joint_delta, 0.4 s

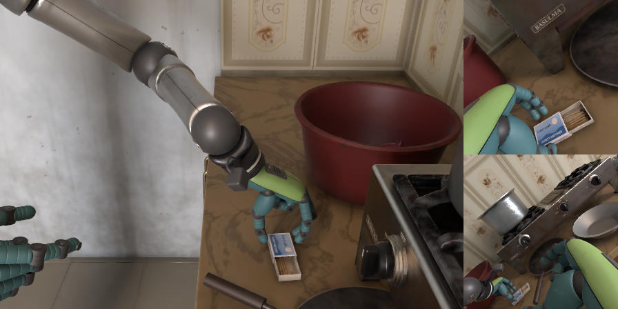R joints 13 35 -30 124 42 -34 79, 484 -25 229, 9 96 -26, 100 -10 0, 47, tips 15 4 125, 15 89 125, 6 43 74, -10 40 66, -21 39 59. L joints 36 40 -46 93 15 -83 78, 595 319 38, 3 -1 -100, -75 -66 -2, 43, tips 15 -16 125, 24 -73 126, 6 -74 125, -10 -43 56, -22 -42 51. Camera 865 -236 547, -48 72 -50, 83 56 0

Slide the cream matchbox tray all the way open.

R500500500500500500500501t500500500i500501500m500500500r500499499l500500500 L501560526640547400511521t500508500i500487500m500488500r500502507l500502506
